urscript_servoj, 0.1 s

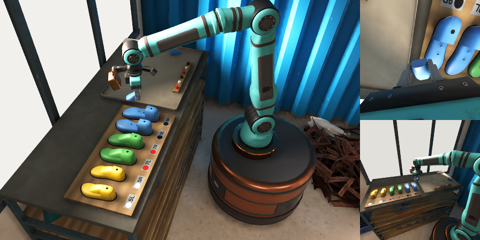R joints -29 6 102 0 72 0, 624 305 96, 0 0 -100, -48 88 0, 39. Camera 61 1299 1025, 24 -68 -70, -94 -34 1
servoj([-0.4977, 0.0975, 1.7852, -0.0022, 1.2599, 0.0017])
rq_move(165)

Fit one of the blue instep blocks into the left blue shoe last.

servoj([-0.6196, 0.1187, 1.7493, -0.0029, 1.2723, 0.3939])
rq_move(199)
